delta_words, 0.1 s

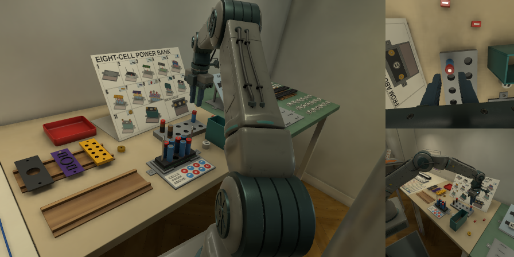R 56 371 902, 1 100 0, 69 0 -73, 28. Camera 1282, 6 48 88, 99 -12 0

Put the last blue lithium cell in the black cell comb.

R down 19
